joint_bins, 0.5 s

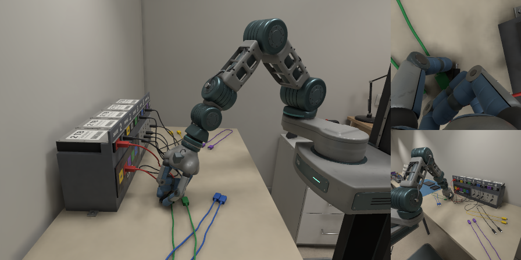R joints 66 -89 41 106 -1 3 88, 602 54 18, 46 21 -86, 42 -91 0, 24, tips 0 -22 157, -23 0 95, 0 22 157, 16 0 125. Torso joints 580. Base. Camera 574 665 434, -9 -94 -33, -100 8 3

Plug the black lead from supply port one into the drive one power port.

132 142 131 122 104 134 88 42 128 127 128 128 128 128 128 127 128 128 128 128 128 128 128 128
